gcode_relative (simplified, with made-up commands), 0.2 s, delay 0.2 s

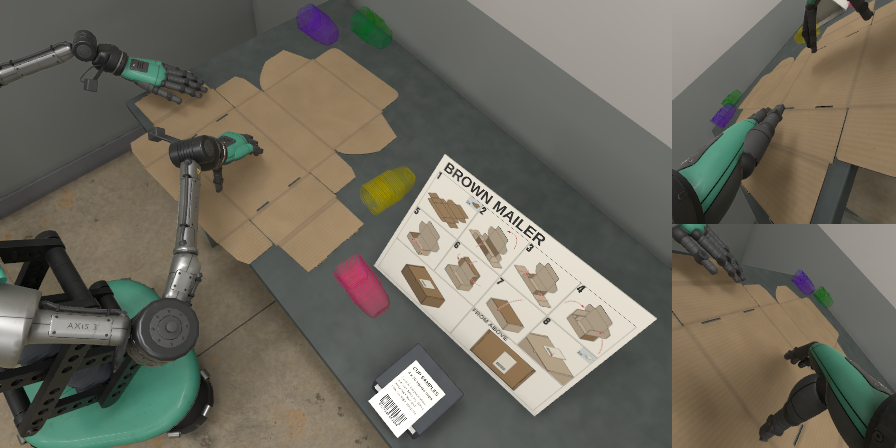R 539 -45 879, 1 1 -100, 89 45 2, 96, tips 15 -12 123, 21 106 124, 4 106 125, -13 107 122, -28 104 102. L 525 253 838, 14 -10 -99, -80 58 -17, 30, tips 56 -104 74, 27 -143 97, 5 -154 102, -18 -145 97, -39 -121 88. Base. Camera 304 -692 1794, 32 37 -87, 78 -62 2

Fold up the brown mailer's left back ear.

T1 G91 G1 X-2.5 Y0.8 Z-17.6 A-0.4 B0.3 C0.0 S96.0
T2 G91 G1 X-2.1 Y0.4 Z-16.3 A0.4 B-0.3 C0.0 S29.3
